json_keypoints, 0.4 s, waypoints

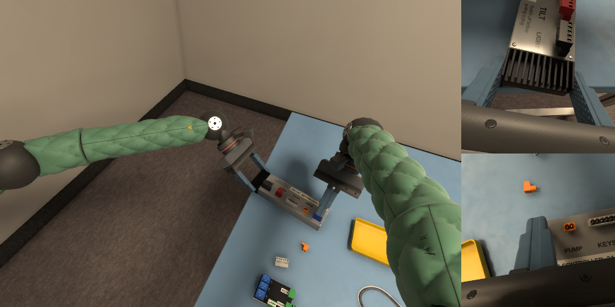R 718 -657 65, -61 24 -76, 37 93 -1, 0. L 807 -484 19, -31 -76 -57, -93 37 0, 70. Camera 344 -508 637, 65 16 -74, 26 -97 2
{"right": {"points": [791.2, -685.0, 156.0, 714.6, -666.0, 65.0, 722.0, -647.5, 64.9]}, "left": {"points": [843.4, -392.9, 87.5, 765.1, -467.4, 18.8, 848.3, -500.8, 18.6]}}

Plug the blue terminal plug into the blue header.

{"right": {"points": [791.5, -685.4, 159.7, 715.9, -666.4, 68.0, 723.3, -647.8, 67.9]}, "left": {"points": [845.6, -393.7, 86.8, 771.4, -470.0, 18.5, 845.3, -499.8, 18.1]}}
